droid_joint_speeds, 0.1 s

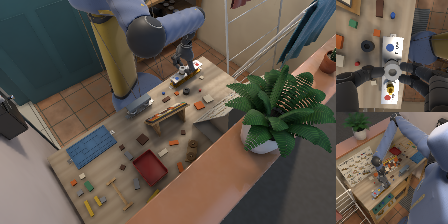R joints 89 49 -117 132 -69 -17 17, 485 -236 100, -3 1 -100, -89 45 3, 31, tips 0 -27 157, 15 27 160, -15 26 160. Torso joints 811. Base. Camera 721 -1112 1009, -19 51 -84, 93 36 1

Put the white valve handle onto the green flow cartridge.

[0.00, -0.01, 0.01, 0.01, -0.01, 0.00, 0.02, 0.89, 0.000, -0.047, 0.022, 0.000, 0.045, 0.025, 0.000, 0.043, 0.027, 0.002, 0.000, 0.000, 0.00]
